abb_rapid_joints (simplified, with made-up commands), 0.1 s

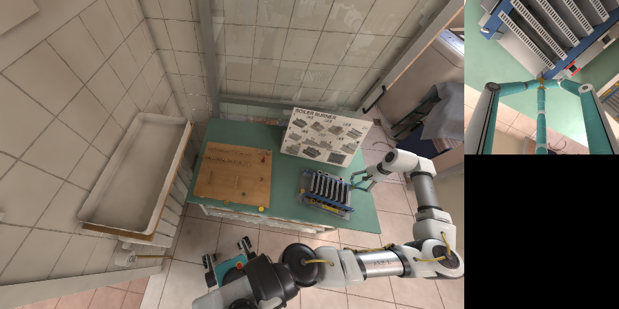R joints 88 114 -87 72 -85 86 166, 224 -785 76, 0 0 -100, 89 -46 0, 8, tips 0 -10 199, 8 5 200, -10 5 200. Torso joints 244. Base. Camera 155 -35 992, 47 -18 -86, -36 -93 -1
MoveAbsJ [88.3,113.8,-86.7,71.8,-84.9,85.8,165.6], v10, fine, tool0;
g_MoveTo 7.7;
Set_thumb [0.0,-10.3,198.8];
Set_index [8.1,5.3,199.7];
Set_middle [-9.6,4.9,199.7];
Set_torso [244.4];
Set_base [0.0,0.0,0.0];

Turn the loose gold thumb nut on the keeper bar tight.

MoveAbsJ [87.9,114.0,-86.0,72.2,-84.8,86.2,155.4], v30, fine, tool0;
g_MoveTo 10.6;
Set_thumb [0.0,-10.3,199.9];
Set_index [12.1,4.0,200.4];
Set_middle [-10.6,6.0,200.2];
